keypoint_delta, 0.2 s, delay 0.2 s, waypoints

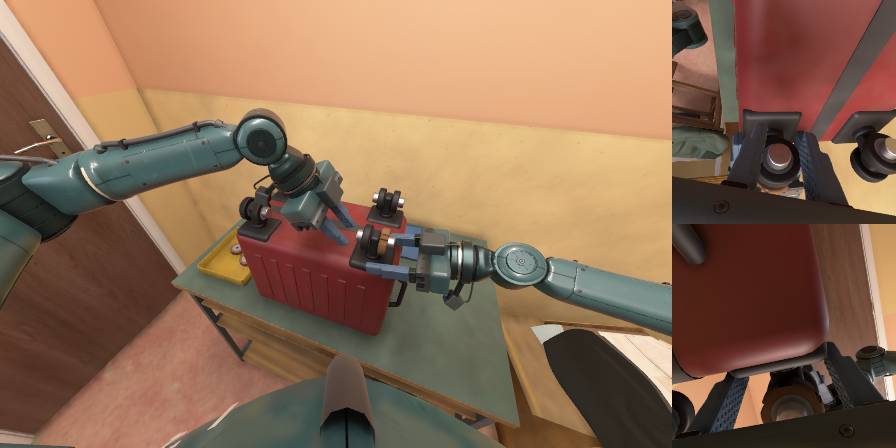R 79 317 286, -91 23 34, -35 0 -94, 68. L 16 280 308, 54 84 4, 35 -27 90, 30. Base. Head 2 41. Camera 590, 0 65 76, 100 0 0

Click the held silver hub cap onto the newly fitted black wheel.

R503500497500501494504500513 L518499493500501501500501501 B500500500 E500499
